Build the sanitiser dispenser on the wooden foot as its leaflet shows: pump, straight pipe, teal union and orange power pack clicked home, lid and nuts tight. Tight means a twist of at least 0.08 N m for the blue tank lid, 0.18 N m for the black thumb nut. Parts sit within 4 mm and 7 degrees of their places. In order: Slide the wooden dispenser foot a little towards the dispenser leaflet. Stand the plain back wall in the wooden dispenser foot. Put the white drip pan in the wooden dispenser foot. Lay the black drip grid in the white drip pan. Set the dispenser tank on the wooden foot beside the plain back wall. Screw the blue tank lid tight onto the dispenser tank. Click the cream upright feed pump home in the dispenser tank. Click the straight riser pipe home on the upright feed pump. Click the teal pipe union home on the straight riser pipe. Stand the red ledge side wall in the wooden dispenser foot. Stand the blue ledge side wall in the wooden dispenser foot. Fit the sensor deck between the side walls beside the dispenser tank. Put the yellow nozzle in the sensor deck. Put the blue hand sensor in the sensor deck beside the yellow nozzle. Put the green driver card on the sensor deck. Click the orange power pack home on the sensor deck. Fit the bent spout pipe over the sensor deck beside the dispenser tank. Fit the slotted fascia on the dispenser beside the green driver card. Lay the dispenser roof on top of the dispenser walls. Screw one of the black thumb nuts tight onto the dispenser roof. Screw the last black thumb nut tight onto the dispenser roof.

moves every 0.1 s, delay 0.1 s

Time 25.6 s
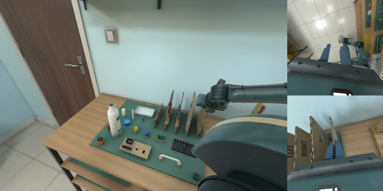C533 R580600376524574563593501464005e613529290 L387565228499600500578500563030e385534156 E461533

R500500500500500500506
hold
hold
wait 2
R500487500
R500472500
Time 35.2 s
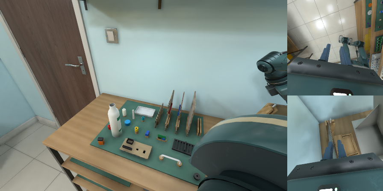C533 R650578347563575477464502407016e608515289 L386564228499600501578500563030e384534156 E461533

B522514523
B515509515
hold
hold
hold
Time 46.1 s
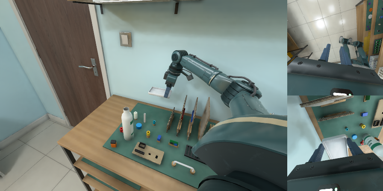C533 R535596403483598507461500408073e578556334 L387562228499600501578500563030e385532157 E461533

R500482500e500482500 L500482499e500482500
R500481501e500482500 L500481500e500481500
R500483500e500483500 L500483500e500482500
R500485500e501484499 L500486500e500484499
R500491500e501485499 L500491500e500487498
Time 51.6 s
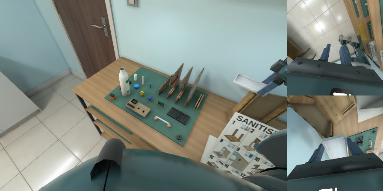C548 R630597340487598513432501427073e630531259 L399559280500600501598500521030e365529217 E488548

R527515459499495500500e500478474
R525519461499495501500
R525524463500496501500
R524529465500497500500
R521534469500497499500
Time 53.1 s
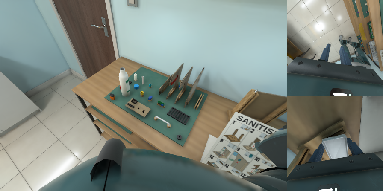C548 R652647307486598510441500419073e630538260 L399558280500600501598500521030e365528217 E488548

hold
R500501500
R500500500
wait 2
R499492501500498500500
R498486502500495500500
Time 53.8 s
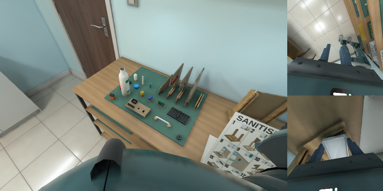C548 R652648307486598510442500419073e630538260 L399558280500600501598500521030e365528217 E488548

R496491504500491500500
R495501506500487500500
R494505507500485500500
R494506507500486500500
R495505505500489500500
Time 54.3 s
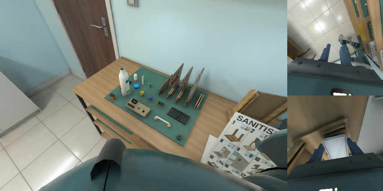C548 R650646310484599507460500408073e630539261 L399558280500600501598500521030e365528217 E488548

R497503502500493499500
R499503501
R500504501500499500500
R500503500
hold
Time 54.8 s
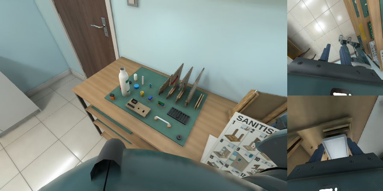C548 R649648311484599505469500405073e630541263 L399558280500600501598500521030e365528217 E488548

hold
R500500500
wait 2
R500501499
R500503499
R500504499
R500505500500500499500
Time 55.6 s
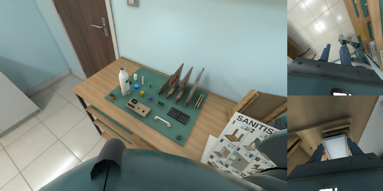C548 R649649310485599505468500405073e630541263 L399558280500600501598500521030e365528217 E488548

R500505500
R500504500
R500504500
R500504500
R500504500
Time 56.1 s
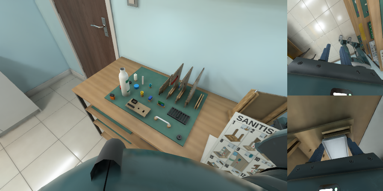C548 R649652310485599505468500405073e629543264 L399558280500600501598500521030e365528217 E488548

R500500500
hold
hold
hold
hold
hold
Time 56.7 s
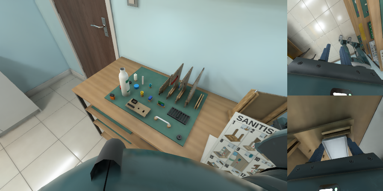C548 R649652310485599505468500405073e629543264 L399558280500600501598500521030e365528217 E488548

hold
R500500500500503500500
R500500499500506500500
R501500498500507500500
R501500498500509500500
R502500497500511500500
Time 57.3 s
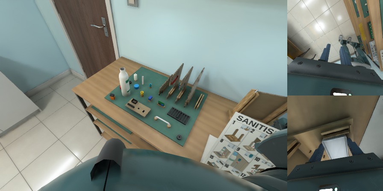C548 R649652310486599507460500408073e630542264 L399558280500600501598500521030e365528217 E488548

R502500497500511500500
R502500497499510500500
R501500497499510500500
R501500497500509500500
R500500498500507501500
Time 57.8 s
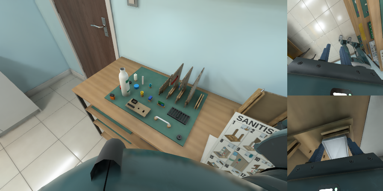C548 R650652309487599509446500416073e630541263 L399558280500600501598500521030e365528217 E488548

R501500498500506500500
R501500499500504500500
hold
R500500499500502500500
hold
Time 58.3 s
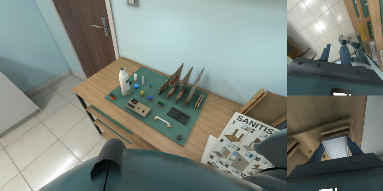C548 R650652308487599509442500418073e630541262 L399558280500600501598500521030e365528217 E488548

hold
hold
R500500499499502500510
hold
hold
hold
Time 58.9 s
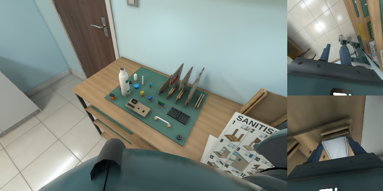C548 R650652308488599509441500419083e630540262 L399558280500600501598500521030e365528217 E488548

R500497501
R500488501
R500480500
R500477500
R500480500
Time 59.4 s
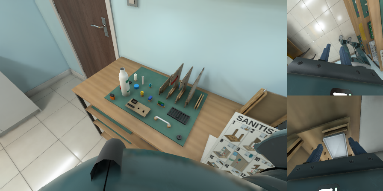C548 R650643308488599509441500419083e631536259 L399558280500600501598500521030e365528218 E488548

R500488501
hold
hold
hold
B503503500
B511510500
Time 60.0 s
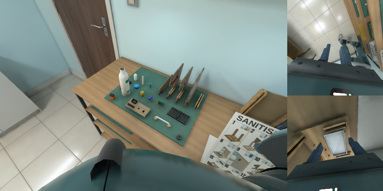C548 R650642308487599509441500419083e630534258 L399558280500600501598500521030e365528218 E488548

B520519500
B526525500
B530528500
B530528500
B526525500
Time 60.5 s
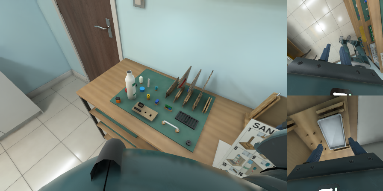C548 R650641308488599509441500419083e629534259 L399558280500600501598500521030e363528219 E488548

B519519501
B510510501
hold
hold
hold
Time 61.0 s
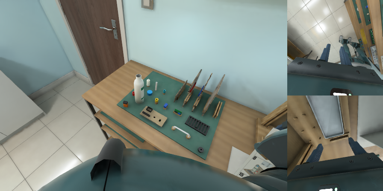C548 R650642308488599509441500419083e631534257 L399558280500600501598500521030e365528217 E488548

hold
hold
hold
hold
hold
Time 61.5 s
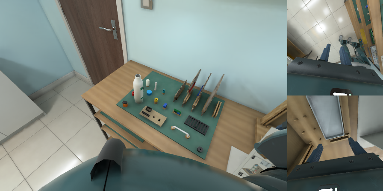C548 R650642308488599509441500419083e631534257 L399558280500600501598500521030e365528217 E488548

hold
hold
hold
R499487500
R498473501500501500460
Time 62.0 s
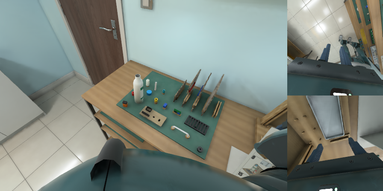C548 R649638308488599509441500419083e631533256 L399558280500600501598500521030e365528217 E488548

R493460502499504500460
R487455504499508500460
R479460507499513500460
R472471509498517500460
R469483510498518500500
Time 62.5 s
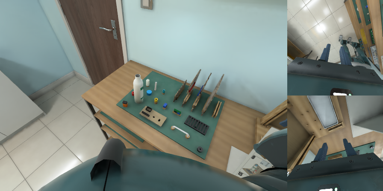C548 R641619311490599509427499432042e629521248 L399558280500600501598500521030e365528218 E488548

R469492511498519500500
R469497511498519500500
R468499511498519500500
R468499511498519500500
R469498511498519500500
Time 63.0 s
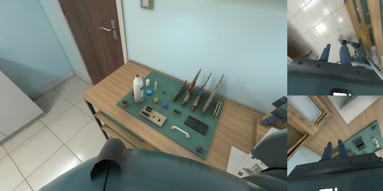C548 R624617317494599508408498461020e629519251 L399558280500600501598500521030e365528217 E488548

R469498511498519500500
R468499511498520500500
R468499511498520500500
R469498510498519500500
R468498510499519500500
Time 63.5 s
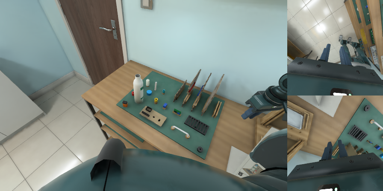C548 R605616323497600507400497499020e629524257 L399558280500600501598500521030e365528217 E488548

R469498510499519500500
R469498511498519500500
R469499511498519500500
R468501511498519500500
R468505511498519500500
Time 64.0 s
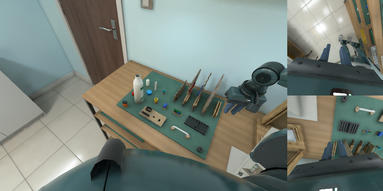C548 R590615329499600504405498531020e629539266 L399558280500600501598500521030e365528217 E488548

R469513510498519500500
R469523510498518499500
R473535509499516499500
R479545507499513500500
R486550504499508500500
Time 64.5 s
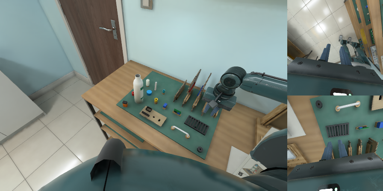C548 R575630334500600501419500558020e622560277 L399558280500600501598500521030e365528217 E488548

R492549502500505500500
R496537500
R499521500
R500511500
R500506500
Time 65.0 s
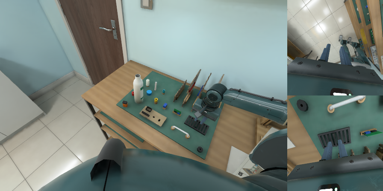C548 R573647334500600501422500562020e618570278 L399558280500600501598500521030e365528217 E488548

hold
R500501500
hold
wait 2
R501507500500500500495
R502513501
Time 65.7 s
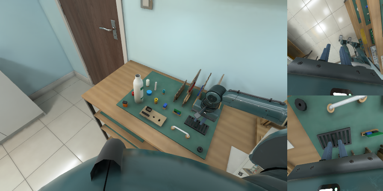C548 R573649334500600501422500562017e617571278 L399558280500600501598500521030e365528217 E488548

R501516500
R500514500
R500508500
hold
hold
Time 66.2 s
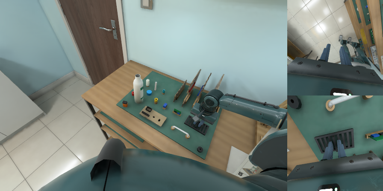C548 R573654335500600501422500562015e616573278 L399558280500600501598500521030e365528217 E488548

R500500500500500500495
hold
R500500500500500500497
hold
R500500500500500500497
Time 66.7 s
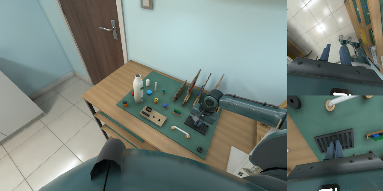C548 R573654335500600501422500562006e616573278 L399558280500600501598500521030e365528217 E488548

hold
hold
R500500500500500500504
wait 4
R501488500
R502473500
R505460498
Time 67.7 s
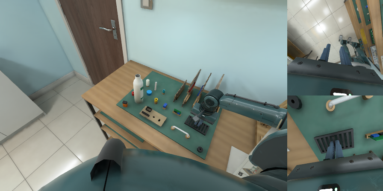C548 R573649334500600501422500562005e617570278 L399558280500600501598500521030e365528217 E488548

R510453496
R518452493
R525455490500499500500
R533461487
R540468485499499500500
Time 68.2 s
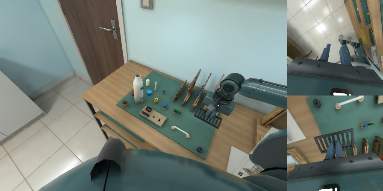C548 R582627331500600502421499561005e627550271 L399558280500600501598500521030e365528217 E488548

R545477482499499500500
R548484481500499500500
R550490481500498500500e501454476
R551493481e498463478
R550495481500499500500
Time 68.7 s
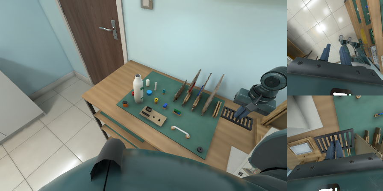C548 R607617321500600501419499559005e629523258 L399558280500600501598500521030e365529218 E488548

R550496481
R551495481500499500500
R550496481499498500500
R551499480
R550504481500498499500
